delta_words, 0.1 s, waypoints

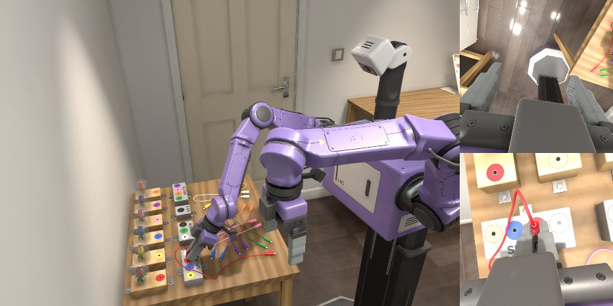R -175 831 844, -57 82 -13, -22 0 98, 10. L 81 499 535, 0 100 0, -36 0 93, 94. Base. Camera 882, -3 47 88, 100 6 0

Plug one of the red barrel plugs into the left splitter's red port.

R down 1 away 1 open 11 L left 4 down 1 near 1 tipaway 0 B500500500
